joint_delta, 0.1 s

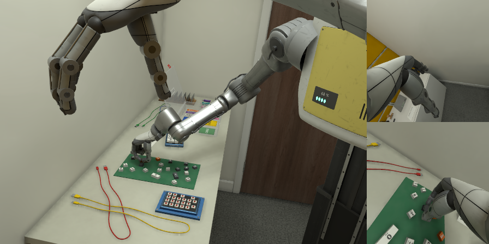R joints -23 49 -7 97 9 -50 72, 359 -646 32, -1 2 -100, 66 -75 -2, 0, tips 18 43 122, 19 60 123, 7 47 80, -10 44 71. L joints 90 42 -59 106 64 -97 78, 674 35 576, 0 0 -100, -100 0 0, 104, tips 9 10 133, 25 -112 135, 6 -113 135, -11 -113 131. Torso joints 883. Base. Camera 784 388 697, -47 -79 -39, -87 48 7

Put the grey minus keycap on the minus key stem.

R505500496481502521490514t497486500i498513500m500500500r500500500 B500500500
